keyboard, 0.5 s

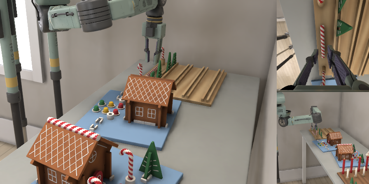R 70 393 1240, -1 100 -3, 90 0 -43, 28. Base. Camera 474, 1 40 91, 100 -3 0

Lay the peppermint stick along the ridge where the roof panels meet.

> d3 f26 w7 i1 q1
